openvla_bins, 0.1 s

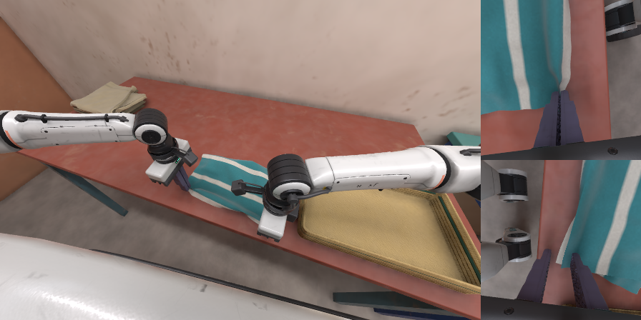R 80 191 462, 1 63 78, 35 -73 59, 32. L -187 89 546, 1 62 78, -32 75 -59, 2. Base. Head 12 50. Camera 1290, 0 -64 -77

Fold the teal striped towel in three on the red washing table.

128 128 128 128 128 128 63 128 128 128 128 128 128 0 128 128 128 128 128
